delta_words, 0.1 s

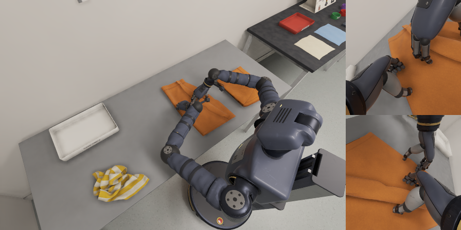R 199 990 712, 11 99 6, -83 12 -55, 83, tips 15 -2 124, 21 96 126, 4 95 125, -12 96 121, -27 93 108. L 87 998 631, 0 100 0, 55 0 -84, 62, tips 15 -8 124, 21 -85 126, 4 -86 125, -12 -86 122, -28 -88 109. Base. Camera 1817, 0 86 52, 100 0 0

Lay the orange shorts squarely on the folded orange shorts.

R right 0 close 1t500500500i500500500m500500500r500499500l499503499 L down 3 tipaway 0t500500500i500500500m500500500r500500500l500500500 B500500500
